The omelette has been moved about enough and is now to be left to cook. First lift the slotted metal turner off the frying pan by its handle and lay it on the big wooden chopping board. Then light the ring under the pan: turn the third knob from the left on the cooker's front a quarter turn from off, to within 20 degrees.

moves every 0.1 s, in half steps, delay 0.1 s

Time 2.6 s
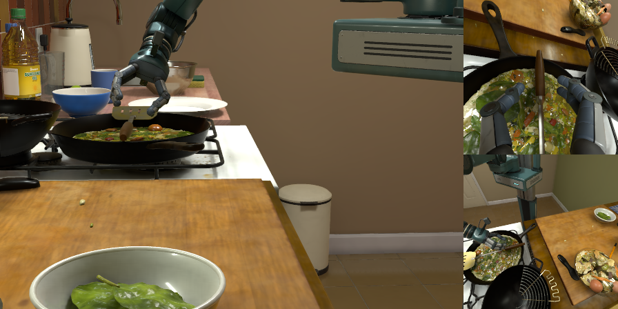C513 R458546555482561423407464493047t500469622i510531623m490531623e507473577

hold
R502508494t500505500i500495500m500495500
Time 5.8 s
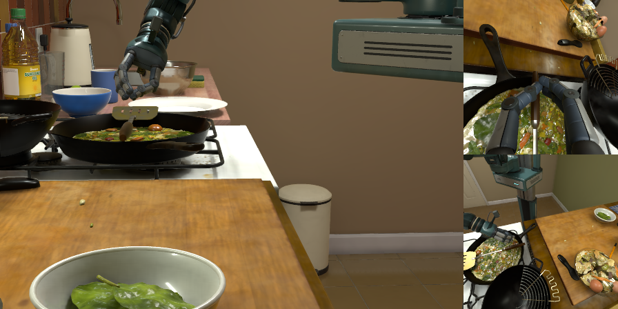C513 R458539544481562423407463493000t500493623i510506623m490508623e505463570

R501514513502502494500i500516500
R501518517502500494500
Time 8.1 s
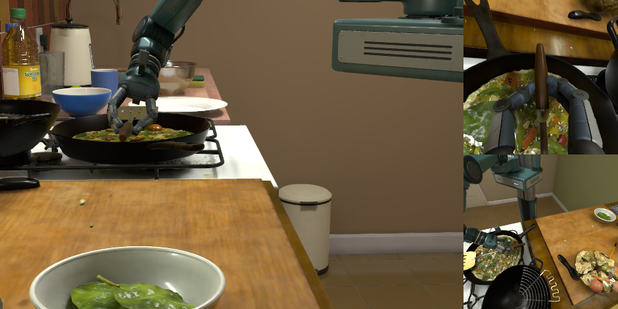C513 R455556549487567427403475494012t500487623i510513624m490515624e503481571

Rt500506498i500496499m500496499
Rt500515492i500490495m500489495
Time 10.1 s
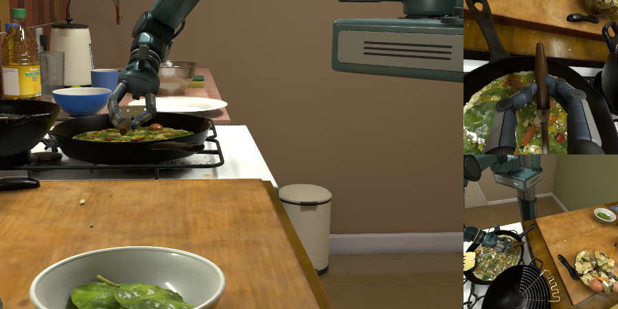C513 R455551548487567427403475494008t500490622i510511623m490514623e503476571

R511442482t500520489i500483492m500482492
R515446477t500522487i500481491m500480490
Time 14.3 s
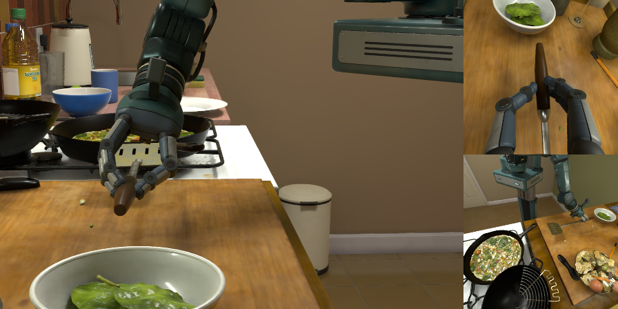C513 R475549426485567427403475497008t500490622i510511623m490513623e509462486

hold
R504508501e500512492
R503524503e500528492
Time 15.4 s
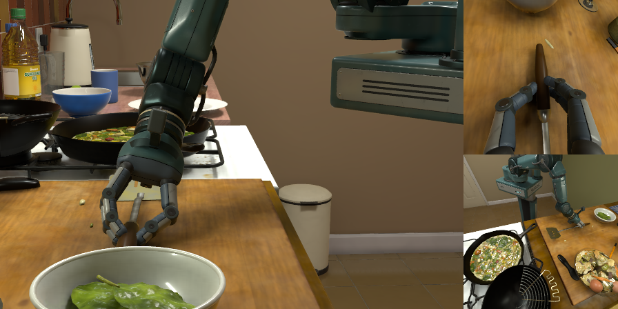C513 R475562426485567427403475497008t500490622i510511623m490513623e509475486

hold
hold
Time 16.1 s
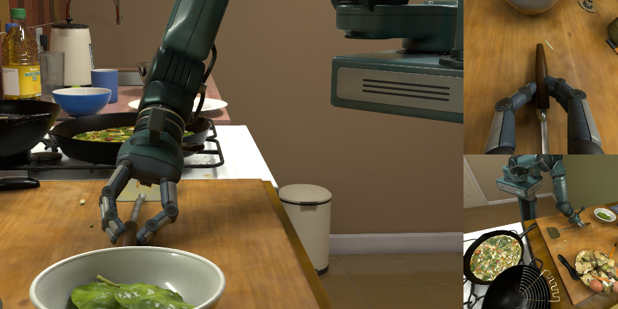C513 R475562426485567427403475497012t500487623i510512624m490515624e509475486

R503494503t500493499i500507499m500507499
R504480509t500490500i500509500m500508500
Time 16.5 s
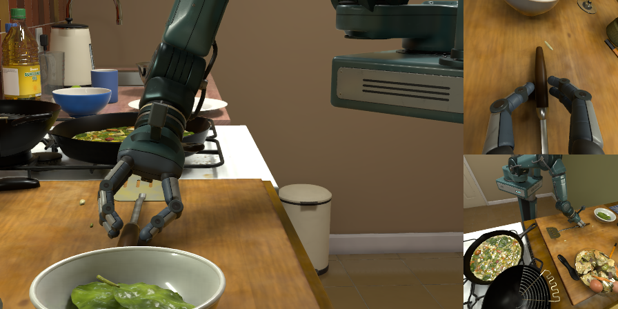C513 R475559427485567427403475497026t500480622i510519623m490521623e510471487

R510428559497512489500
R514426583495520482500
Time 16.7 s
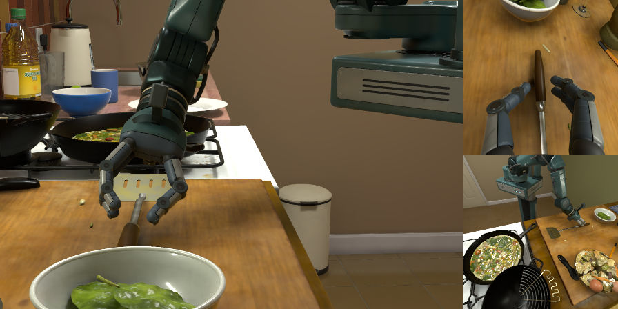C513 R476552432485567427402478500030t500477622i510522623m490522623e512463493

R517434602493526475500i500501500
R517448615490532468500
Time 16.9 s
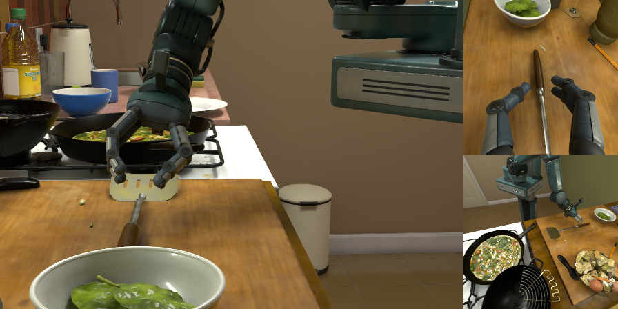C513 R477544441483566427401485509031t500477622i510522623m490522623e514455501

R518460621489536464500
R517472623488538461500
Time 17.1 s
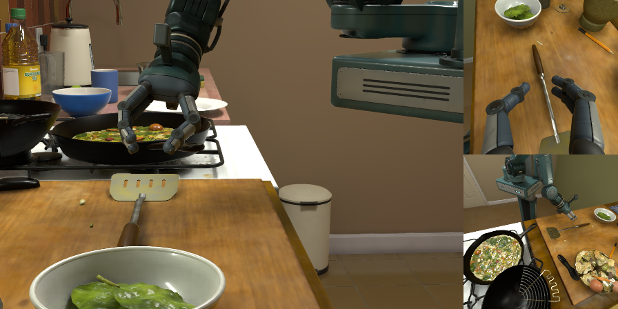C513 R479539454482565427402498522031t500477622i510523623m490522623e516450510

R519480624489540459500
R521484624487544459500
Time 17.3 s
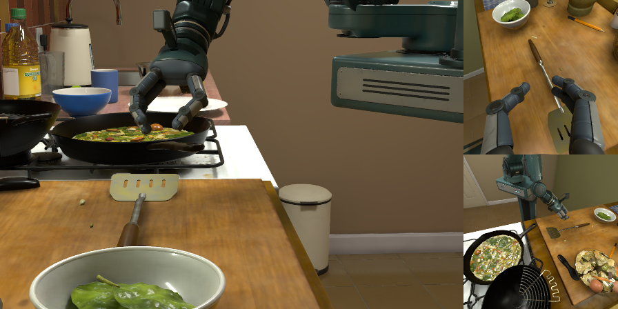C513 R481536467481565426408513536031t500477622i510523623m490522623e518447519

R520488626487544459500
R522492627485544458500
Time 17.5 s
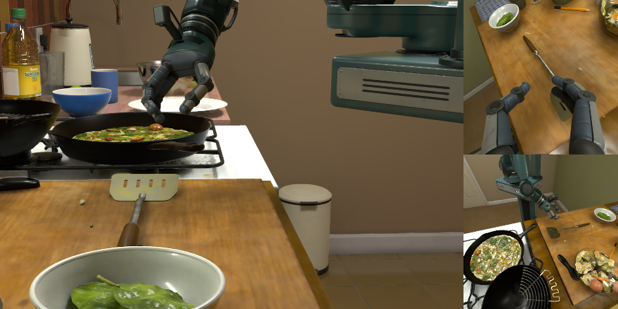C513 R483535481478564427418528550031t500477622i510523623m490522623e519445529

R523494625485546458500
R525496625485548458500
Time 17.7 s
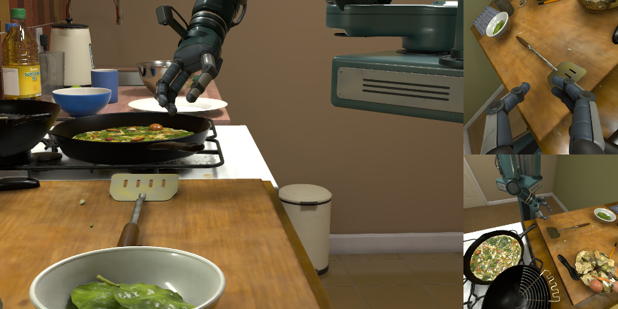C513 R485534494475563427433543560031t500477622i510523623m490522623e521444538

R527496624483548458500
R530500623480550459500
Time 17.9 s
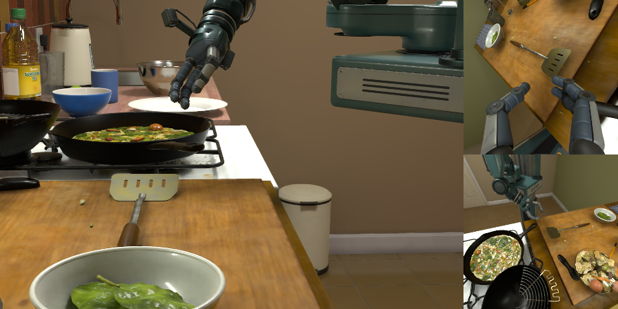C513 R487533508472563428453556568031t500477622i510523623m490522623e524443548

R533504619480552459500
R536510616478554459500
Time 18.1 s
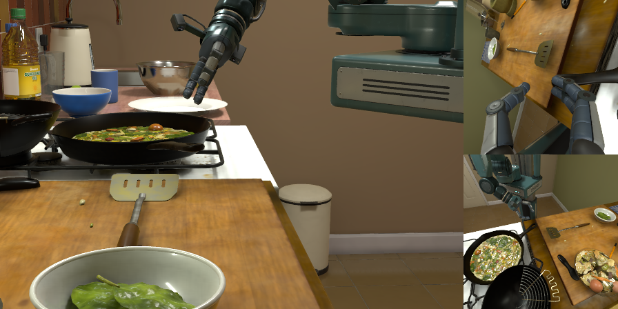C513 R491534521467562429476567570031t500477622i510523623m490522623e527444558

R539512611476556460500
R543518604473556461500
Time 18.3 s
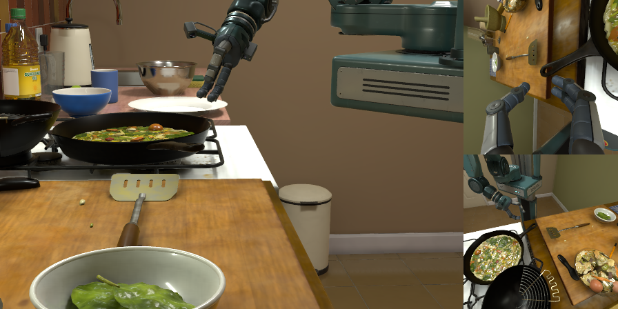C513 R494535534462561431501575566031t500477622i510523623m490522623e531445568

R548522597473554463500
R552528589470554467500
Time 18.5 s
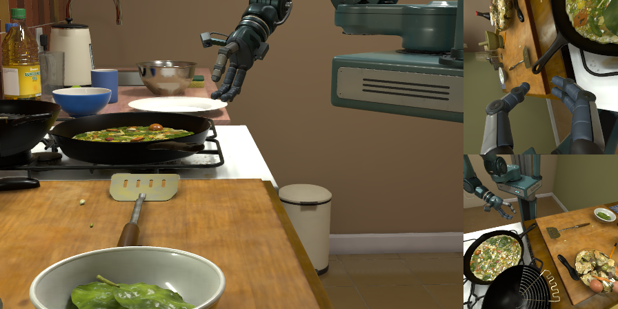C513 R499537545456560433525580555031t500477622i510523623m490522623e534447578

R553532584469556469500
R557536578467556470500
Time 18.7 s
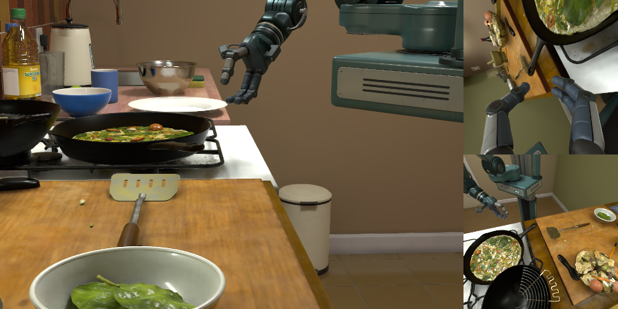C513 R504540554450558436545581538031t500477622i510523623m490522623e539451588

R559540571464556473500
R561546565461556477500
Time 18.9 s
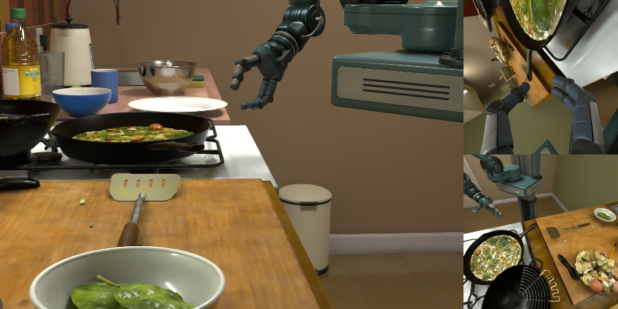C513 R510544563442555440559579516031t500477622i510523623m490522623e545457599

R562550559460554478500
R560556554457554482500
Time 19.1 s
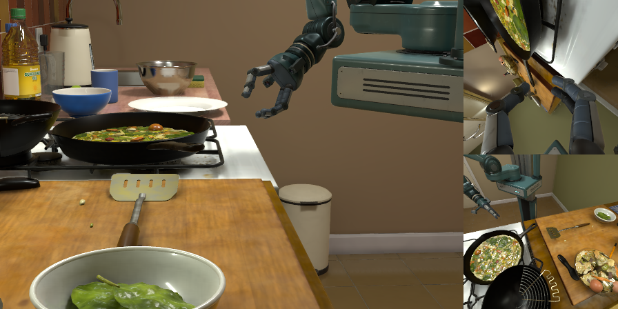C513 R516549570435551445566574491031t500477622i510523623m490522623e554465609

R557560547456554486500
R555564542453552489500
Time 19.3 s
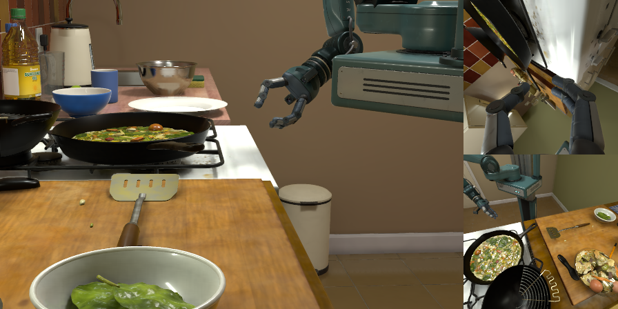C513 R522556576427547451566566465031t500477622i510523623m490522623e565476618

R550570537452550493500
R543576531449550496500
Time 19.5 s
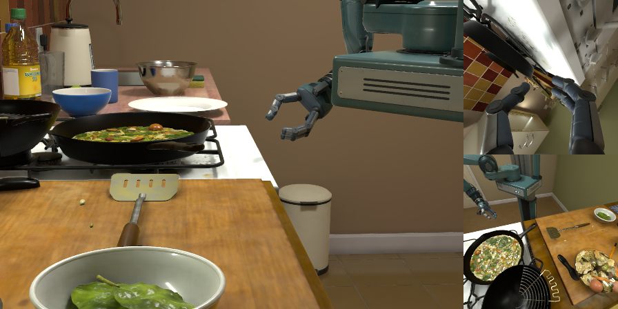C513 R528563580419541458559556442031t500477622i510523623m490522623e576488622

R535582524448548502500
R524590519448546508500
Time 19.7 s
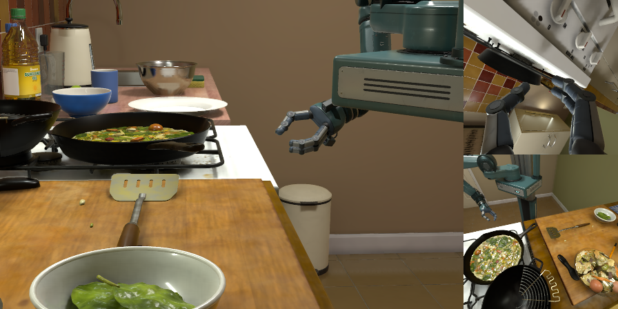C513 R532571584412533466546542422031t500477622i510523623m490522623e586502622

R513596512449544513500
R499596504451538517500
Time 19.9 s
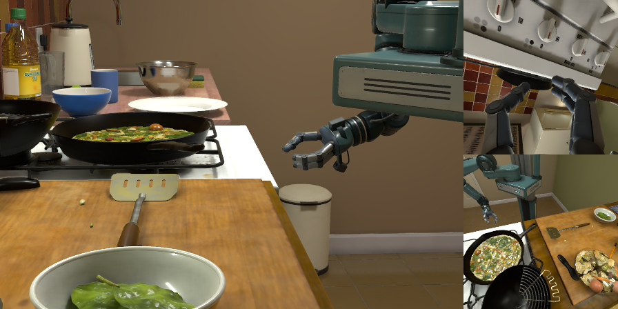C513 R534581586406523476530527408031t500477622i510523623m490522623e592518618

R489588495457532521500
R488564492470522517500
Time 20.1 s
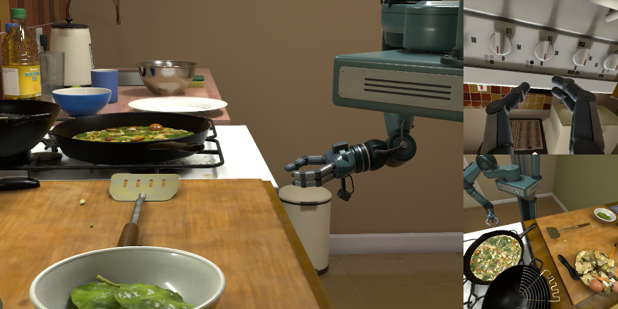C513 R534591587402512485516511402031t500477622i510523623m490522623e592532609

R489540495485512510500
R493522496493506504500
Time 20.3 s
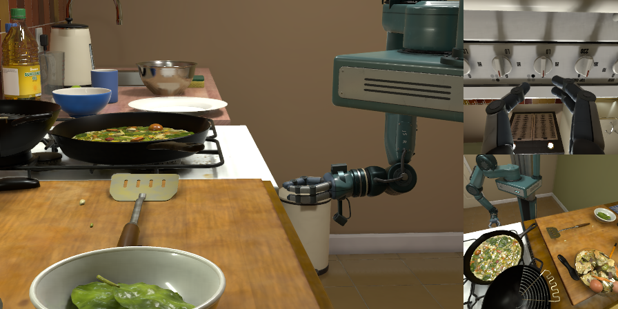C513 R532597586400505491509502400031t500477622i510523623m490522623e591539602

R497510497
R500504500
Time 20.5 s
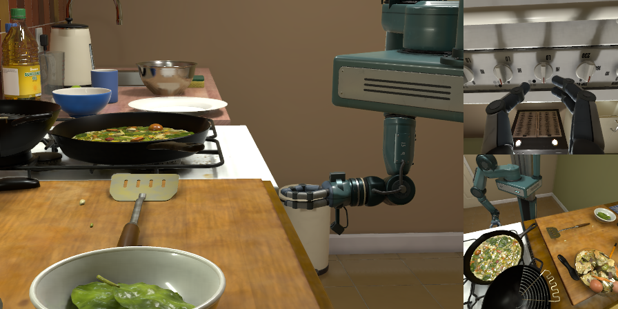C513 R531599586400503493507500400031t500477622i510523623m490522623e590540601

hold
hold
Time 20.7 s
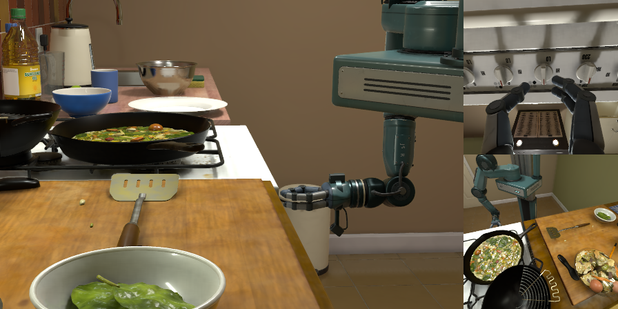C513 R531599586400504493507500400031t500477622i510523623m490522623e590540601

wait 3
R499500496
hold
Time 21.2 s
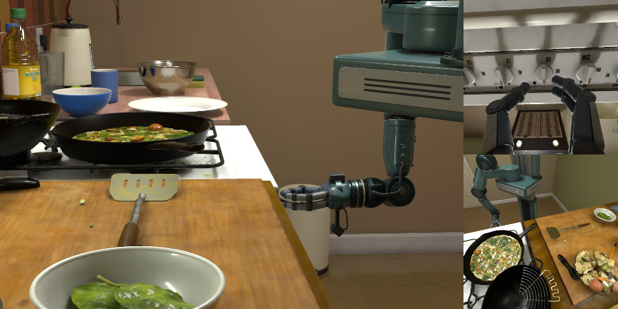C513 R531599586400504493507500400031t500477622i510523623m490522623e590540601

hold
hold
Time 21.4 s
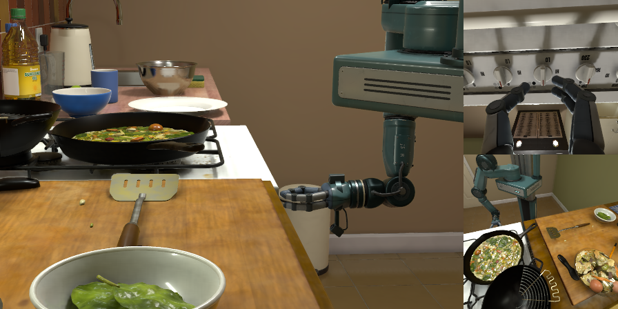C513 R531599586400504493507500400031t500477622i510523623m490522623e590540600

R493500496t500505500i500495500m500495500
R486502492
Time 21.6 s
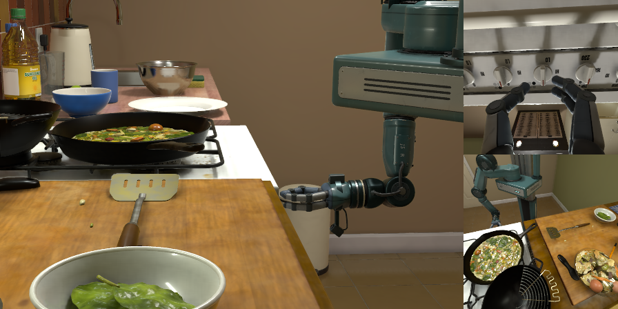C513 R531599586400504493507500400030t500478622i510522623m490522623e589541600

R476502489t500505500i500495500
R472502490t500506500i500495500m500495500
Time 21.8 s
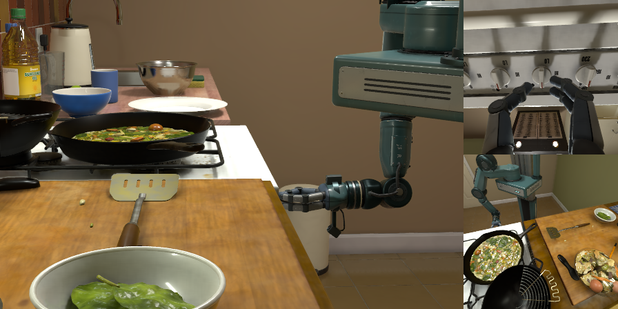C513 R528599585400504493507500400023t500481622i510518623m490518623e587541600

R475500493t500505500i500495500m500495500
R482500497t500505500i500495500m500495500
